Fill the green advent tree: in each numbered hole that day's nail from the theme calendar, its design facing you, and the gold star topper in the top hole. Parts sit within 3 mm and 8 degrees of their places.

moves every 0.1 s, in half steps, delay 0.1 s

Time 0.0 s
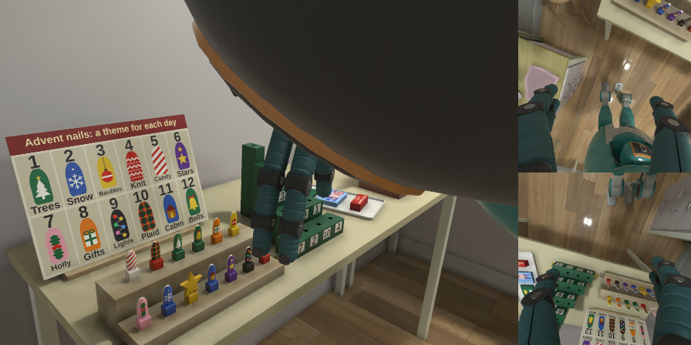C519 R551537405500600500458499409126t500425646i512574647m488574647e608494452 L512538337501600500541499591126t500575645i512426647m488426647e507493263

hold
B501499499
B502496497
B505491494
B507487491
B509483488
B511479485
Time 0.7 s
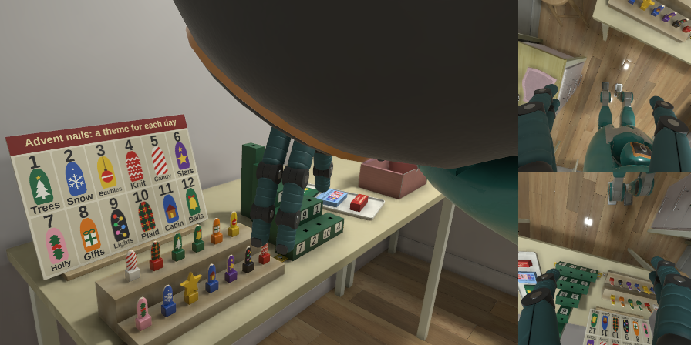C519 R552537410500600500457500410126t500425646i512574647m488574647e610494456 L512538343501600501542499591126t500575645i512426647m488426647e506493269

B513475482
B515472480
B516469479
B517467477
B518465475
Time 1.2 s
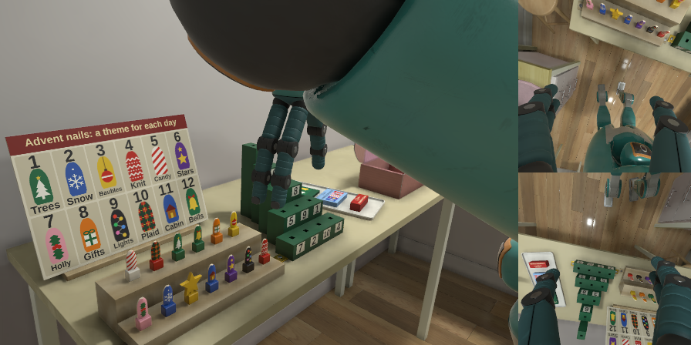C519 R558537431500600500451500413126t500425646i512574647m488574647e619494472 L513538366501600500549499587126t500575645i512426647m488426647e502493293

B519464474
B520463474
B520462474
B520462473
B519463474
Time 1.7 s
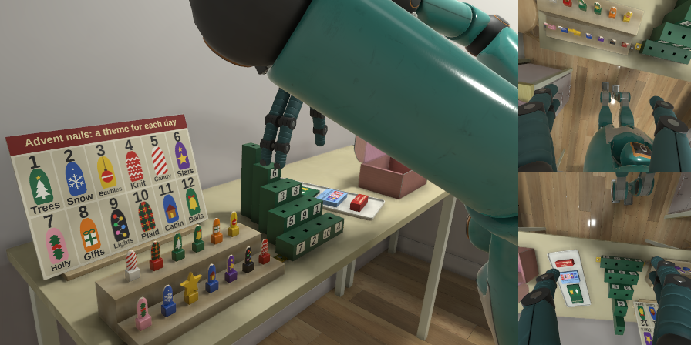C519 R568537459500600500442499418126t500425646i512574647m488574647e633494494 L517538399501600500557499582126t500575645i512426647m488426647e499493328

B519464474
B518465476
B517467477
B516470478
B514473480
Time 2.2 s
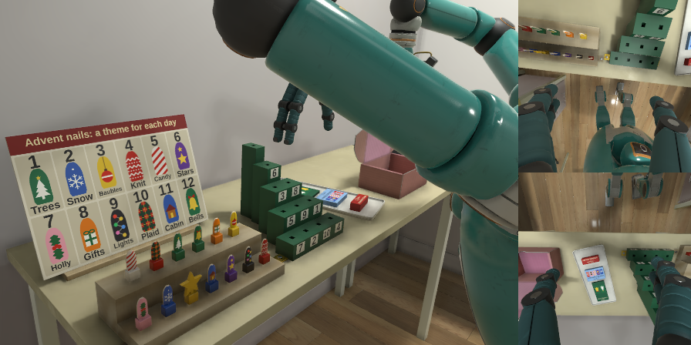C519 R581537486499600500435499424126t500425646i512574647m488574647e649494514 L525538431501600500565499576126t500575645i512426647m488426647e500493361

B512476483
B511480486
B509483488
B507487491
B504492494
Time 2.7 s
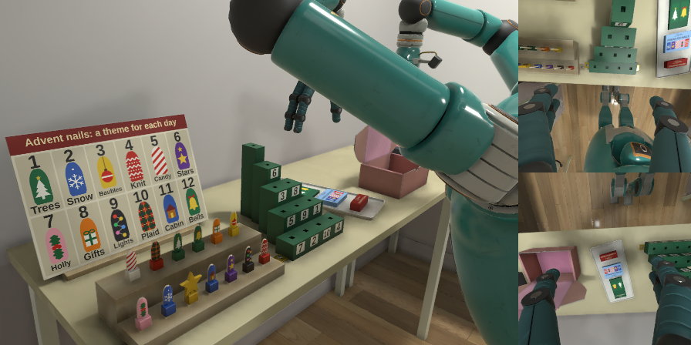C519 R591537502499600500430499428126t500425646i512574647m488574647e661494526 L532538451501600500569499572126t500575645i512426647m488426647e502493383

B502497498
hold
hold
hold
hold
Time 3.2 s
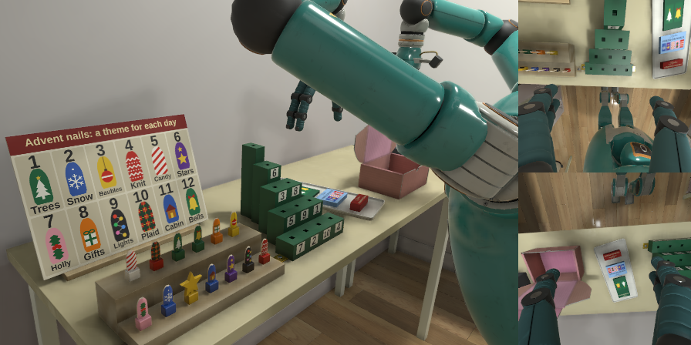C519 R592537504500600500429499429126t500425646i512574647m488574647e663494528 L532538454501600500570499571126t500575645i512426647m488426647e502493386

L499500498499486496500t500494500i500506500m500506500
L497500497498472494500t500488500i500512500m500512500
L494500494497466492500t500488500i500512500m500512500
L493500492497466492500t500490500i500511500m500511500
L490500491497466492500t500493500i500511500m500511500
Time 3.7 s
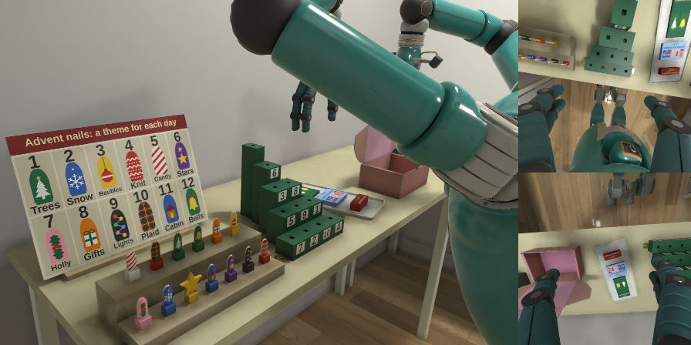C519 R592537504499600500429499429126t500425646i512574647m488574647e663494528 L532538453505600499557498582111t500565646i512436647m488436647e502493385

L487500488497466492500t500494500i500511500m500511500
L486500484497468492500t500495500i500511500m500511500
L485502482497468492500t500494500i500511500m500511500
L485504482497468492500t500493500i500511500m500511500
L482508481497466492500t500492500i500511500m500511500e497502469
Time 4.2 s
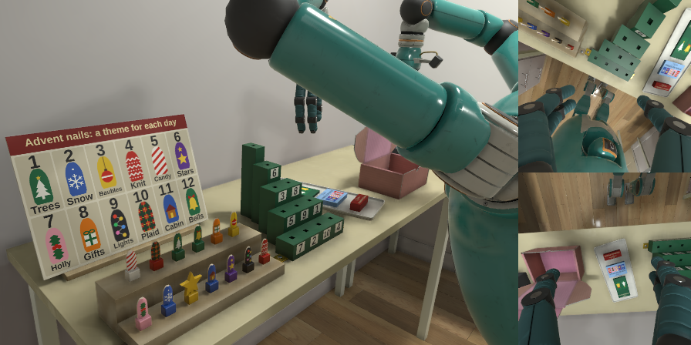C519 R592537504499600500429499429126t500425646i512574647m488574647e663494528 L528538449513599499525497597084t500555646i512453647m488453647e500495378

L480512480497466492500t500491500i500512500m500512500
L480516475497468492500t500491500i500512500m500512500
L480520475495468493500t500491500i500512500m500512500
L478524476495468493500t500492500i500512500m500512500
L478528476497468492500t500489500i500513500m500513500
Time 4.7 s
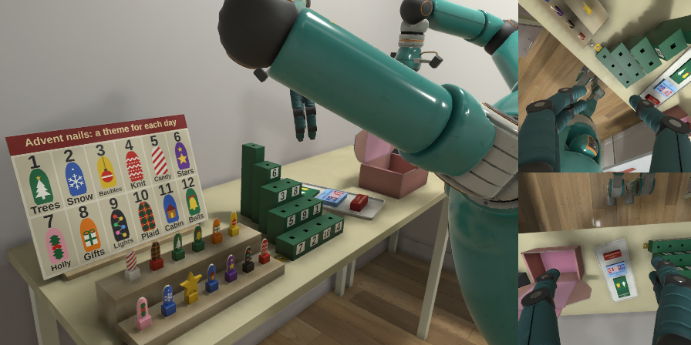C519 R592537504499600500429499429126t500425646i512574647m488574647e663494528 L523543443520598501493500600055t500542646i512470647m488470647e499498368

L478530474497466492500t500488500i500506500m500506500
L478532474497466492500t500488500i500506500m500506500
L478534474497468492500t500487499
L478538474497468492500t500496499i500505499m500505499
L478540474497466492500t500487495i500511496m500511496
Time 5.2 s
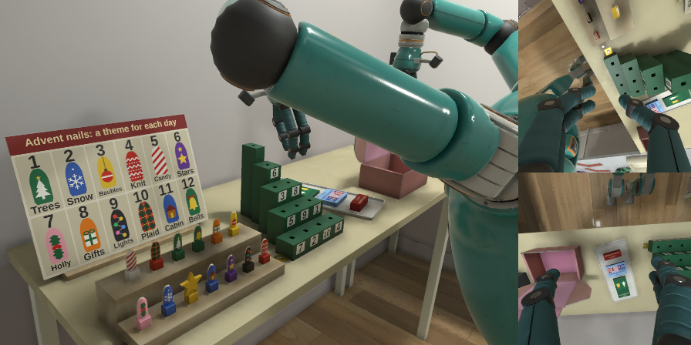C519 R592537504499600500429499429126t500425646i512574647m488574647e663494528 L518550437526597505466504594031t500527646i512480647m488480647e499502359

L478540476497466492500t500497500i500501500m500501500
L478540476497468492500t500489497i500506498m500506498
L481542477497468492500t500502502i500495502m500495502
L482542479495468493500t500501501
L484542480495468493500
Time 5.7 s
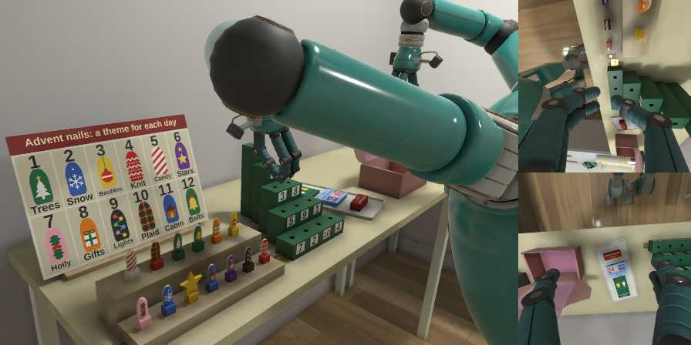C519 R592537504499600500429499429126t500425646i512574647m488574647e663494528 L512562430530595512438510578014t500517643i512486645m488486645e500507348

L485542482497466492500t500501501
L486540484498466494500
L488538485498468494500
L491536486497468492500
L491534488497466492500
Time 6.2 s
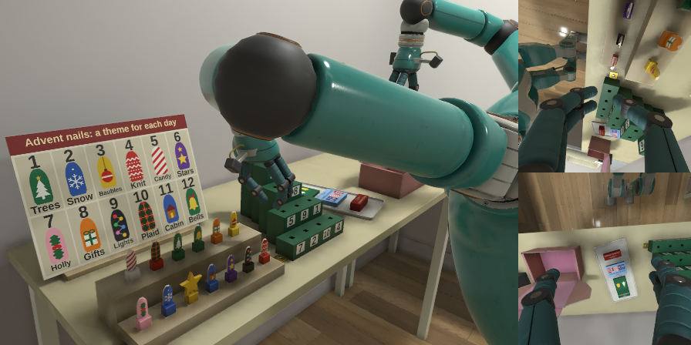C519 R592537504499600500429499429126t500425646i512574647m488574647e663494528 L508573425531593519418517555021t500520645i512482647m488482647e502511341

L493532492497466492500
L496530495497468492500
L499526498497468492500
L500524500497466492500
L500520500497466492500
